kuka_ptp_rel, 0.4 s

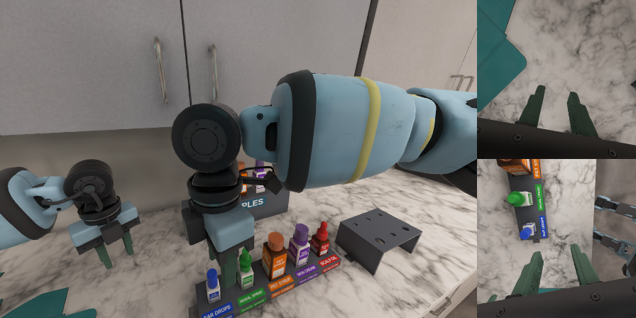R joints 147 9 -93 98 122 -89 147, 379 27 229, 0 -2 -100, -86 -50 1, 41. L joints 118 56 -82 107 -85 99 -77, 482 292 118, 1 0 -100, 78 -62 1, 34. Torso joints 424. Base. Camera 198 0 473, 94 0 -34, 0 -100 0

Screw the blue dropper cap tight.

END
